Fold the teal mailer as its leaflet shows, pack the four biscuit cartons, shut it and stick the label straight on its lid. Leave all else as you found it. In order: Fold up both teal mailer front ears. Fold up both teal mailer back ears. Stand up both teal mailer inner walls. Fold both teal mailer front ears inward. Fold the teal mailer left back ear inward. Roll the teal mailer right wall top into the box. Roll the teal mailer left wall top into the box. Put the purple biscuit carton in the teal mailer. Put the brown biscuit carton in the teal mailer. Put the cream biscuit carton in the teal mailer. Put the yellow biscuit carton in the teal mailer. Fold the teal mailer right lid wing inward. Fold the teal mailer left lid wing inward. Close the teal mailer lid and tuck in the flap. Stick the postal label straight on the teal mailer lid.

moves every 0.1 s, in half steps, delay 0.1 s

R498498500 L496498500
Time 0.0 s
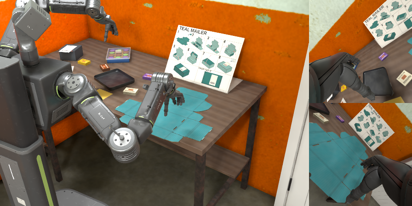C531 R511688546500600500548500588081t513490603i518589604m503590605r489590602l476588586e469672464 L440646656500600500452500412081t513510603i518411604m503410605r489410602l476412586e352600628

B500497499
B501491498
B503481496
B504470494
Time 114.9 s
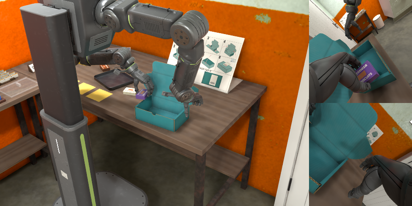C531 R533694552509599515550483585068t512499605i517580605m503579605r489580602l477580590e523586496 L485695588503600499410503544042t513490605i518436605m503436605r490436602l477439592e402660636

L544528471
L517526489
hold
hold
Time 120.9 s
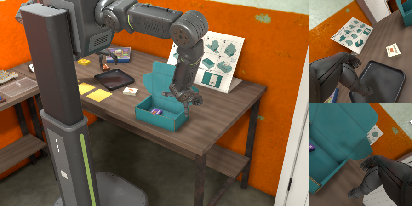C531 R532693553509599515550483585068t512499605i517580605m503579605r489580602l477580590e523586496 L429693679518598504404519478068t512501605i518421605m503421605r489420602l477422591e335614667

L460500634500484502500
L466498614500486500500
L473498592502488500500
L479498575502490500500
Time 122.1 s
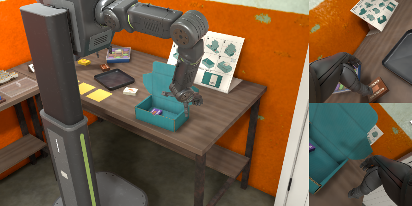C531 R532693553509599515550483585068t512499605i517580605m503579605r489580602l477580590e523586496 L416699724510599504409511460068t512501605i518421605m503421605r489420602l477422591e359599686

L500550506495500520500
L500528500497500512500
hold
hold
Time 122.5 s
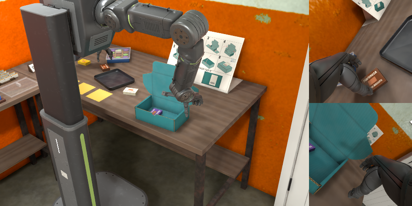C531 R532694553509599515550483585068t512499605i517580605m503579605r489580602l477580590e523586496 L416707726500600500408500460068t512501605i518421605m503421605r489420602l477422591e367601688

hold
hold
hold
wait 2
L498498496
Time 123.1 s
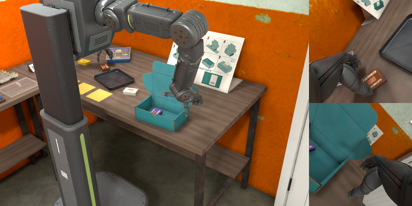C531 R532694553509599515550483585068t512499605i517580605m503579605r489580602l477580590e523586496 L416707726500600500408500460068t512501605i518421605m503421605r489420602l477422591e367601688

hold
hold
L500500498
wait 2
L498518500
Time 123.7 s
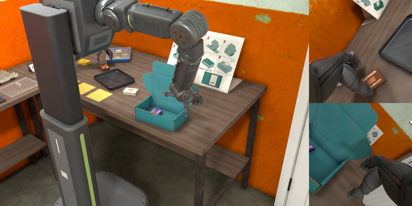C531 R532693553509599515550483585068t512499605i517580605m503579605r489580602l477580590e523586496 L416707725500600500408500460068t512501605i518421605m503421605r489420602l477422591e367601688

L498536502r500501500l499498499e510540495
L498550502t500495501i500502500m500501500e513554491
L496552502t500498500m500502500r500502500l499499500
L496548500t500498500i500501500m500501500r500502500
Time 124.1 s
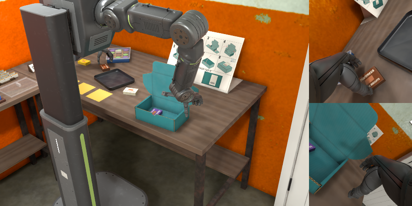C531 R532693553509599515550483585068t512499605i517580605m503579605r489580602l477580590e523586496 L416712726500600500408500460065t512499605i518422605m503421605r489421602l477423591e369608687

L498540500t500494500i500503500m500502500
L498528498t500501500i500501500m500501500
Lt500496500i500503500m500502500
Lt500502500i500499500m500501500
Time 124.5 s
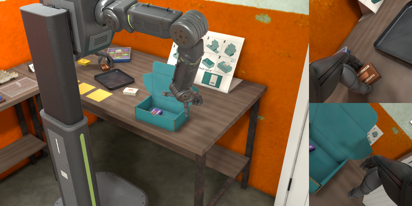C531 R532693553509599515550483585068t512499605i517580605m503579605r489580602l477580590e523586496 L416719726500600500408500460060t512496605i518424605m503423605r489423602l477421590e371613686

Lt500500499i500502500m500503500r500503500l500503501
Lt500497500i500504500m500505500r500505500l500505501
Lm500505500r500505500
Lt500495500i500504500m500505500r500505500l500506500
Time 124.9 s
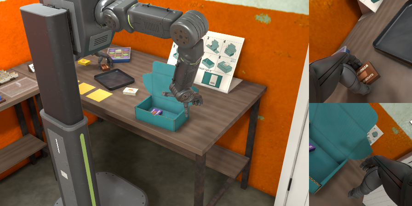C531 R532693553509599515550483585068t512499605i517580605m503579605r489580602l477580590e523586496 L416719726500600500408500460055t513495605i518427605m503427605r489426602l477426592e371613686

Li500505500m500505500r500505500l500506500
Lt500497500m500505500r500505500l500505500
Lt500496500i500505500m500505500r500505500l500506500
Lt500496500i500505500m500505500r500505500l500506500
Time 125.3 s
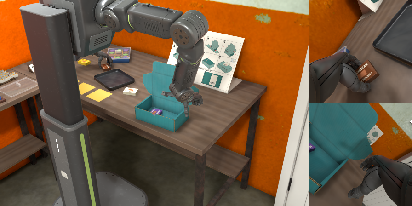C531 R532693553509599515550483585068t512499605i517580605m503579605r489580602l477580590e523586496 L416719726500600500408500460046t513491605i518432605m503433605r489432602l477432592e371613686

Lt500501500i500502500m500500499r500505500l500506500
Lt500495500m500501500l500501500
Lt500489499i500503499m500501499r500501500
Lt500485498i500505499m500503499
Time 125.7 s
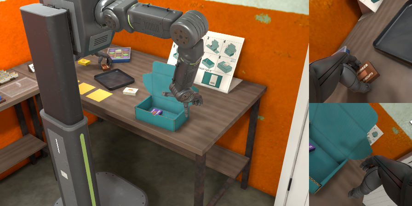C531 R532693553509599515550483585068t512499605i517580605m503579605r489580602l477580590e523586496 L416719726500600500408500460045t513492605i518434606m503434605r489436602l477438592e371613686

Lt500487498r500502500
Lt500487498i500508499m500505499l500502500
hold
Lt499488499
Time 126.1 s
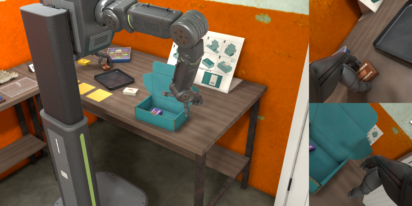C531 R532693553509599515550483585068t512499605i517580605m503579605r489580602l477580590e523586496 L416719726500600500408500460042t513489604i518434605m503435605r489435603l477438592e371613686

hold
hold
L498476500
L498450500502500496500
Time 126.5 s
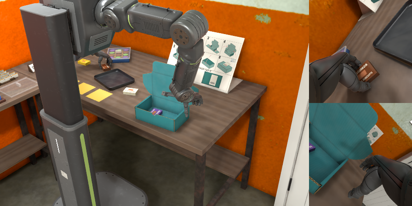C531 R532694553509599515550483585068t512499605i517580605m503579605r489580602l477580590e523586496 L416719726500600500408500460042t513490605i518435605m503435605r489435603l477439592e370613686

L498414498505500488500
L497392492507500480500
L502384474510502477500
L508392448510506477500
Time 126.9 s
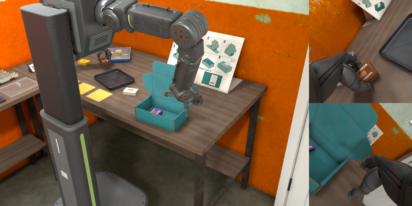C531 R532693553509599515550483585068t512499605i517580605m503579605r489580602l477580590e523586496 L416703725508600504409508460042t513490605i518435605m503435605r489435603l477439592e358603685

L520422415507510480500
L530452388503514486500
L535478370501516492500
L536490366500516498500
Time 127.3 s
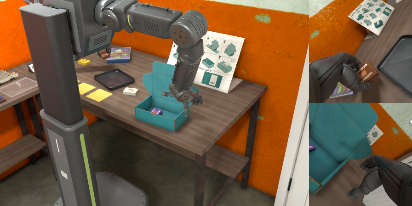C531 R532693552509599515550483585068t512499605i517580605m503579605r489580602l477580590e523586496 L421693709517598506408518466042t513490605i518435605m503435605r489435603l477439592e343603677

L534496364502516498500
L536496364502516498500
L536496362500516496500
L538496360500516498500
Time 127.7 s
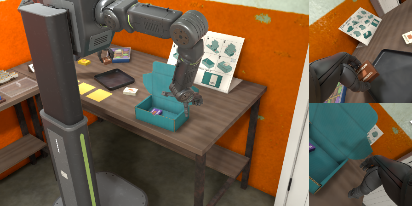C531 R532693553509599515550483585068t512499605i517580605m503579605r489580602l477580590e523586496 L427693687517598505405518475042t513490605i518435605m503435605r489435603l477439592e337611670

L536498360500516498500i500506500m501504500r501503499
L536498360500516498500
L536498360498516498500e511550481
L538496358498518498500
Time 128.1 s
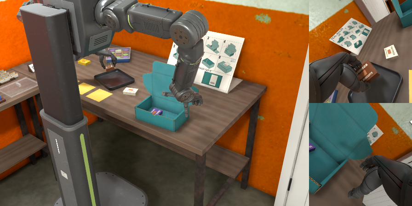C531 R532694553509599515550483585068t512499605i517580605m503579605r489580602l477580590e523586496 L433693664518598504403519483042t513490605i518435606m504435605r490436602l477439592e337619666

L538496358500518498500
L538498358500518498500
L536498360500516498500
L536498360498516498500
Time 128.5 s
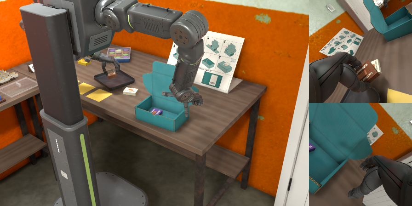C531 R532694553509599515550483585068t512499605i517580605m503579605r489580602l477580590e523586496 L439692641520598502402520493042t513490605i518435606m504435605r490436602l477439592e340630661

L538498360498516498500
L542498363498518500500
L554498367500522502500
L569500377500524504500e595582461
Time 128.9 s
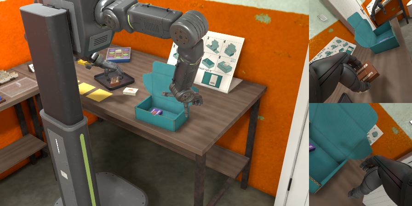C531 R532693552509599515550483585068t512499605i517580605m503579605r489580602l477580590e523586496 L446692619520598500402520502042t513490605i518435606m504435605r490436602l477439592e348644653

L588502392499530508500
L605502407501532512500
L618504418501536514500
L624504425503536516500
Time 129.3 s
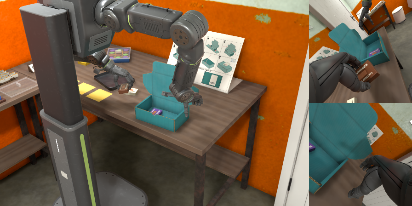C531 R532694552509599515550483585068t512499605i517580605m503579605r489580602l477580590e523586496 L462693602514599498403514519042t513490605i518435606m504435605r490436602l477439592e370655648

L624504425503538516500
L624502427505538514500
L619504428505536514500
L611508434505532512500
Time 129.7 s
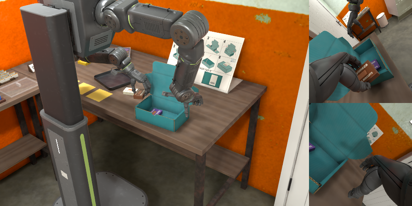C531 R533694552509599515550483585068t512499605i517580605m503579605r489580602l477580590e523586496 L482694590504600499408504540042t513490605i518435606m504435605r490436602l477439592e399657644

L584518452503524508500
L550528471502514504500
L521526489
hold
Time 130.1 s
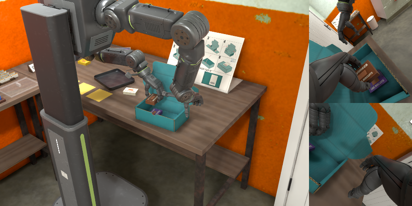C531 R533694552509599515550483585068t512499605i517580605m503579605r489580602l477580590e523586496 L493698583500600500413500550042t513490605i518435606m504435605r490436602l477439592e413655639

L498506500
hold
Lt501487498m499504499r500502500
hold
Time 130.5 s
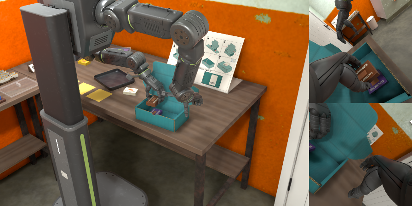C531 R533694552509599515550483585068t512499605i517580605m503579605r489580602l477580590e523586496 L493699583500600500413500549042t513490605i518435606m503435605r490436602l477439592e413655639

hold
hold
L496498502
hold
hold
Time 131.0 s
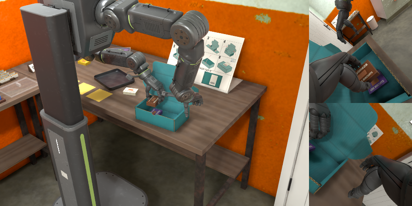C531 R533694552509599515550483585068t512499605i517580605m503579605r489580602l477580590e523586496 L493699583500600500413500549042t514489604i518435606m503435605r490436602l477439592e412655639

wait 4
Lt499487499m501504499r500502499
hold
L498504500
L498524502500502500500
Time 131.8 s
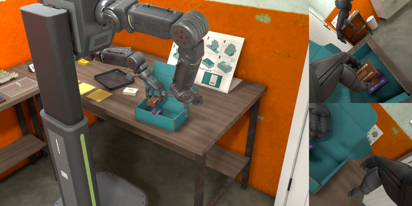C531 R533694552509599515550483585068t512499605i517580605m503579605r489580602l477580590e523586496 L493699583500600500413500549042t513490605i518435606m503435605r490436602l477439592e412655639

L496548500e500502496
L496562500
L496562500
L498554500
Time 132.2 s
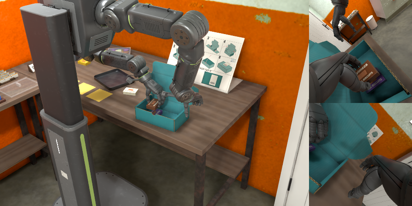C531 R533694552509599515550483585068t512499605i517580605m503579605r489580602l477580590e523586496 L493707583500600500413500550042t513490605i518435606m504435605r490436602l477439592e412656638

L496542500t499490499i500505499m500503499r500501500
L496526500t500497500i500502500m500501500
Lt500501500i500499500m500499500r500499500l500499500
L498504500t500501500i500498500m500499500r500499500l500498500
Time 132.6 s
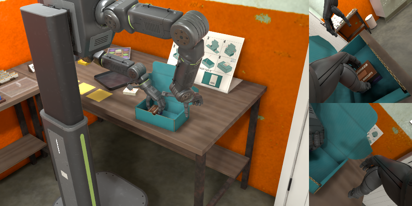C531 R533694552509599515550483585068t512499605i517580605m503579605r489580602l477580590e523586496 L493713583500600500413500550043t513491605i518434606m503435605r490435602l477439592e412657636

L498500500t500501500i500498500m500498500r500498500l500497500
Lt500502500i500498500m500497500r500497500l500497500
Lt500505500i500494500m500494500r500493500l500493500
Lt500509500i500490500m500490500r500489500l500486499
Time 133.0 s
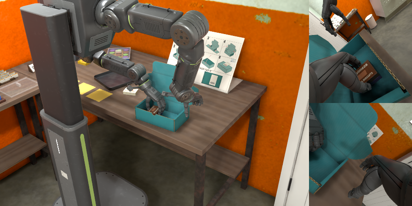C531 R533694552509599515550483585068t512499605i517580605m503579605r489580602l477580590e523586496 L493714583500600500413500550049t513493605i518432606m503432605r489432602l477436592e412657636

Lt500506500
Ll500494499
Ll500498499
Lt500499500l500498499
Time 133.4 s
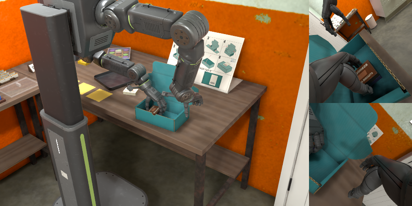C531 R533694552509599515550483585068t512499605i517580605m503579605r489580602l477580590e523586496 L493714583500600500413500550064t513500605i518423606m503423605r489422602l477422590e412657636

Ll500499500
Ll500499500
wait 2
R475498514502500498500 L498478500
R450498531504498496500 L498452500
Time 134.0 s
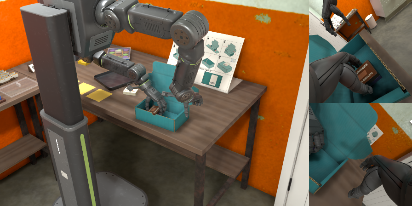C531 R533694552509599515550483585068t512499605i517580605m503579605r489580602l477580590e523587496 L493714583500600500413500550064t513499605i518423606m503423605r489422602l477421590e412657636

R418498552508498495500 L498422502
R399498565510496495500 L492404503m500499500r500499500
R386498574512496495500 L469410518498494498500
R382498578512496495500 L444426532496490494500t500501500i500499500
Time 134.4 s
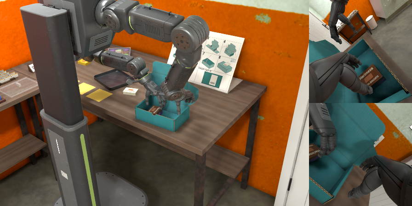C531 R520693561511597519548478585068t512499605i517580605m503579605r489580602l477580590e524594498 L493702584500600500413500550064t513499605i518423606m503422605r489422602l477421590e411655640

R380496578513496493500 L412454550495484490500
R380496578513496493500 L391474562493480487500m500499500r500499500l500499500
R380496578513496493500 L379488572493476487500e348498551
R380498576512496495500 L373494573495476488500t500501500i500499500m500499500r500499500
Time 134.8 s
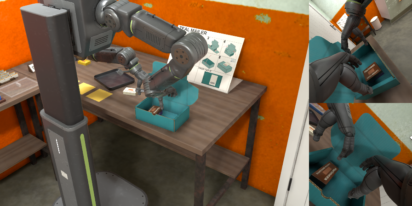C531 R501693574515595526545470584068t512499605i517580605m503579605r489580602l477580590e523611501 L480694592506600497409507542066t513500605i518422606m503422605r489421602l477421590e392657648

R380498576512496495500 L373494573495476486500
R380498576512494495500 L374494573495476486500m500499500l500498499
R380498578513494493500 L378496578495476486500
R380498578513494493500e412618532 L384496586497474488500
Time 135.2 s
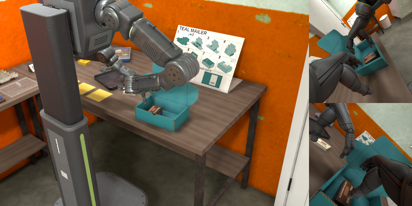C531 R482693587517593533542463583068t512499605i517580605m503579605r489580602l477580590e515632508 L460692604515599495405515528067t513501605i518421606m503421605r489421602l477421590e365651654

R382498578512496495500e386610518 L395498597499474492500
R382498578512496495500e367600511 L406500606500472496500
R388498580510496497500e372588525 L420500615500470498500
R398498587508494497500e390578548 L427502621502468500500
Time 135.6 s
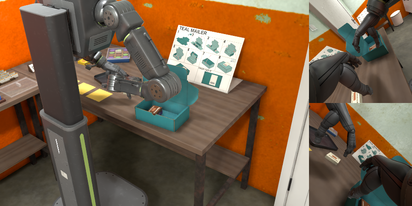C531 R463693600519590540539456581068t512499605i517580605m503579605r489580602l477580590e496649511 L444692620520598497403520514068t513501605i518421606m503420605r489420602l478421590e345637658

R429498603498492502500e425564575 L435502624502470500500
R463500620488490505500e459552595 L437502626502470502500
R505500631477490510500e492538612 L439502626500470502500
R533502633469488514500e515526621 L439500626500468502500
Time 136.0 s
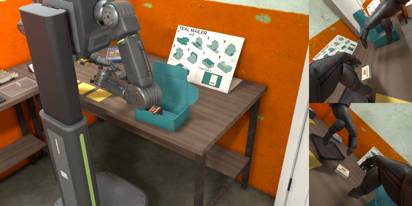C531 R452693617518591539536458583068t512499605i517580605m503579605r489580602l477580590e486659525 L433692640520598500402520497068t513501605i518421606m503420605r489420602l478421590e335623661

R549506632465488516500e529514628 L439500624500468500500
R551514624461488515500e531504631 L437500624502468500500
R543534599461490517500e524498616 L437500622502470500500
R529556568461494515500e513496593 L437500622502470502500
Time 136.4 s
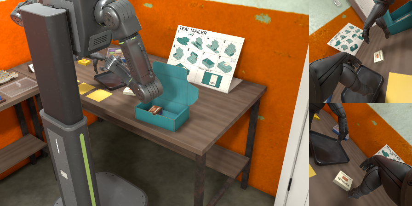C531 R459695638508598520533478592068t512499605i517580605m503579605r489580602l477580590e490661546 L423692661519598503404520479068t513501605i518421606m503420605r489420602l478421590e329612662

R517564537467498514500 L439500622502468502500
R509558515475500510500 L439500622502468502500
R504538502485500507500 L439498622502468500500
L437498622500468500500
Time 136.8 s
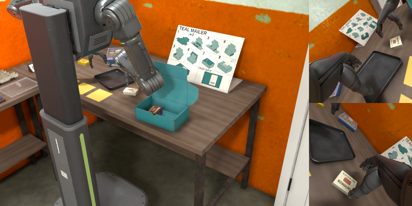C531 R461705644501600502532498595068t512499605i517580605m503579605r489580602l477580590e490660554 L413693682518598507409519463068t513501605i518421606m503420605r489420602l478421590e327605663

L437498622500468502500
L437500624500468502500
L437500624502468502500
L437498624502468500500
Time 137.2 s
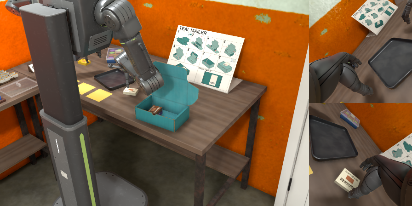C531 R461707644500600500532500595068t512499605i517580605m503579605r489580602l477580590e490660555 L402693703516598509417518447068t513501605i518421606m503420605r489420602l478421590e327603664

L437498624502468502500
L437498624502468502500
L439498624500468502500
L439500622500468502500
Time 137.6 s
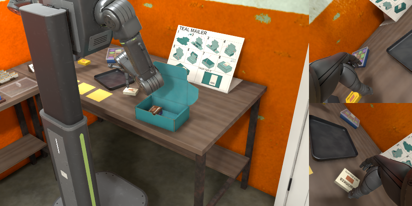C531 R461707644500600500532500595068t512499605i517580605m503579605r489580602l477580590e490660555 L392693723513598512428518433068t513501605i518421606m503420605r489420602l478421590e330603667

L441504618500470502500
R500500498 L444510612498472504500
L455532591491476509500
L467554570483482515500
